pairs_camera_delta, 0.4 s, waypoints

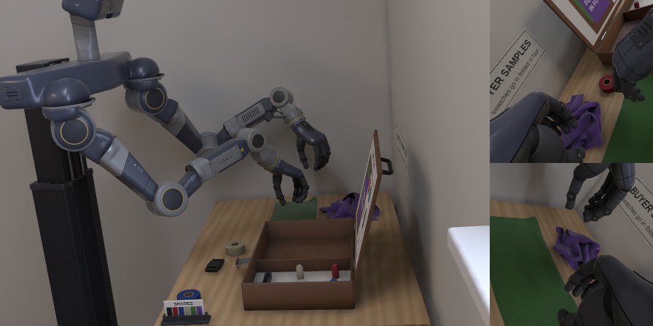R 133 109 1919, 11 96 25, 88 -21 43, 26, tips 15 26 124, 21 67 125, 4 68 125, -12 68 122, -28 70 109. L 209 8 2020, 10 96 26, -72 -11 68, 26, tips 15 -26 124, 21 -68 125, 4 -67 125, -13 -68 121, -28 -70 110. Base. Camera 696, -10 -96 -25

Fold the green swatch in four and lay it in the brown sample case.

R: position x=-25 y=-16 z=+43 rotation rx=-2.1 ry=-21.3 rz=-5.5 grip=+1 thumb thumb_x=+0 thumb_y=+0 thumb_z=+0 index index_x=+0 index_y=+0 index_z=+0 middle middle_x=+0 middle_y=+0 middle_z=+0 ring ring_x=+0 ring_y=+0 ring_z=+0 little little_x=-1 little_y=+0 little_z=+1 | L: position x=+9 y=+43 z=-22 rotation rx=+2.1 ry=+21.6 rz=+5.7 grip=+1 thumb thumb_x=+0 thumb_y=+0 thumb_z=+0 index index_x=+0 index_y=+0 index_z=+0 middle middle_x=+0 middle_y=-1 middle_z=+1 ring ring_x=+0 ring_y=+1 ring_z=+0 little little_x=+0 little_y=+0 little_z=+1
